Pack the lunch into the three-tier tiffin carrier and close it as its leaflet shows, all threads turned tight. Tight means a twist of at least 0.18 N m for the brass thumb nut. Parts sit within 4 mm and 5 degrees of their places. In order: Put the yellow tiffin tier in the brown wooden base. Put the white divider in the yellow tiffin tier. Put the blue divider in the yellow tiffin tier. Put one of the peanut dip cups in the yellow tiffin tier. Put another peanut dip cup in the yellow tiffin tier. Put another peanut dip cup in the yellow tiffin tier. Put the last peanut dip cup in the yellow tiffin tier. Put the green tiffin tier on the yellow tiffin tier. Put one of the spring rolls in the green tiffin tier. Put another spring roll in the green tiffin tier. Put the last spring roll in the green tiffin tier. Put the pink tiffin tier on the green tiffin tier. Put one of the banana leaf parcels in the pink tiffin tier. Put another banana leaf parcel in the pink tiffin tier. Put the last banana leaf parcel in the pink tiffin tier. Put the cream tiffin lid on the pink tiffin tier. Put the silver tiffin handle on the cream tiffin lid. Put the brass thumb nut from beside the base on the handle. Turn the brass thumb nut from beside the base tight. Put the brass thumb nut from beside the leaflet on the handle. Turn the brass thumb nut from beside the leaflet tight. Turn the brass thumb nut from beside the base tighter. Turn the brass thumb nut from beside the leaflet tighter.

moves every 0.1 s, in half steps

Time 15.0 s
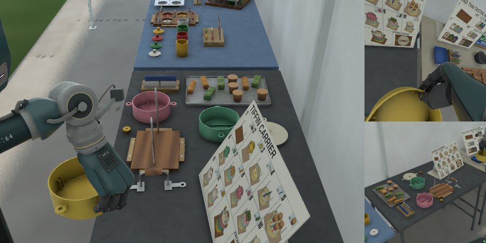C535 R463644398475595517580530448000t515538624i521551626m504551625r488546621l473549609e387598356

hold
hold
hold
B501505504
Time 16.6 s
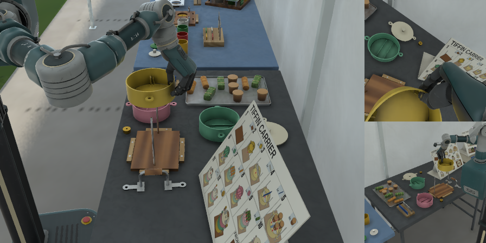C535 R493644509470595505594530484000t515538624i521551626m504551625r488546621l473549609e440598440

B503532530
B502520519
hold
hold
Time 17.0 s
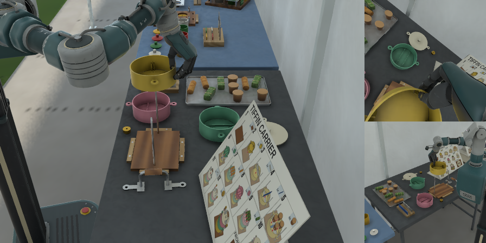C535 R494644528470595503595530490000t515538624i521551626m504551625r488546621l473549609e445598455

hold
hold
R498496510
hold
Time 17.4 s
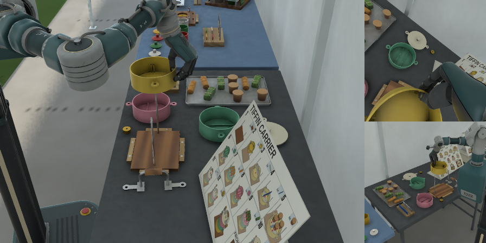C535 R494644526470595504595530489000t515538624i521551626m504551625r488546621l473549609e445598454

hold
hold
hold
R497498487498504501500
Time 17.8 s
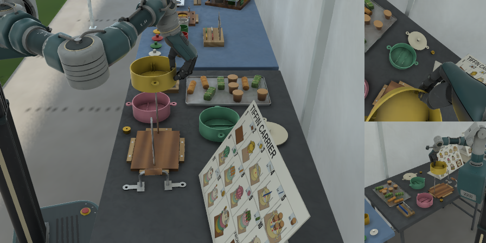C535 R494644526470595503595530490000t515538624i521551626m504551625r488546621l473549609e445598455

R494502471500508503500
R492512457500512503500
R493524451498516504500
R494530465498514504500
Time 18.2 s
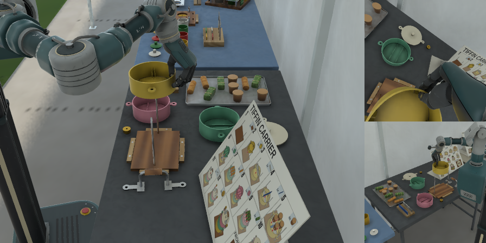C535 R493647518469595505593532481000t515538624i521551626m504551625r488546621l473549609e440599450

R497528487500510503500
R497518500
R497504503498502501500
hold
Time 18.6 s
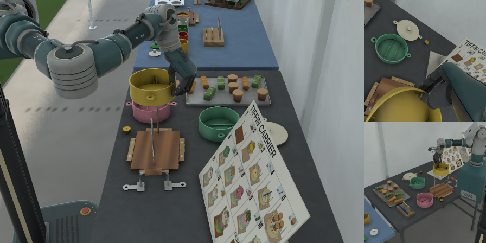C535 R493652516468594507592533477000t515538624i521551626m504551625r488546621l473549609e440601449

Rt501512496m500499499
hold
hold
R498508494
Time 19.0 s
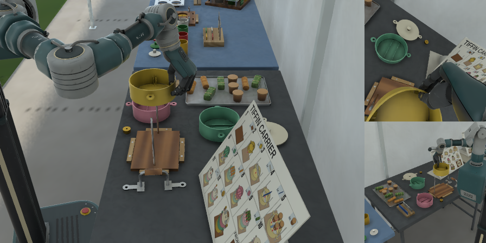C535 R493651516468594506592533477000t515538624i521551626m504552625r488546621l473549609e440601449

R498518488
R500524487
R499528490
R499532496
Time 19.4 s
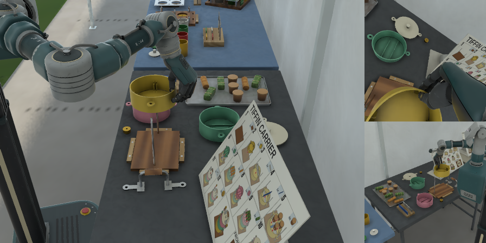C535 R494657513468594506591533477000t515538624i521551626m504552625r488546621l473549609e438602448

R497532500
R496528501
R496522501
R497512500
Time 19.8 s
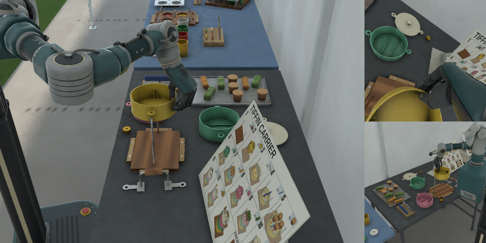C535 R494663513468594506591533477000t515538624i521551626m504552625r488546621l473549609e438604448

R498502501
hold
hold
R497500503
R497504503501500502500
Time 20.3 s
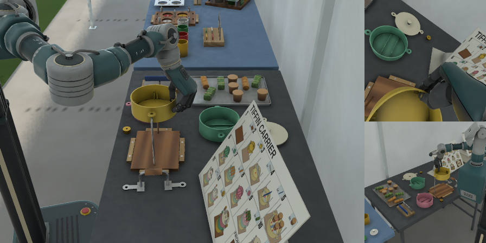C535 R494664513468594507591533476000t515538624i521551626m504552625r488546621l473549609e438604448

R497508503
R497508503
R497510503
R497510500
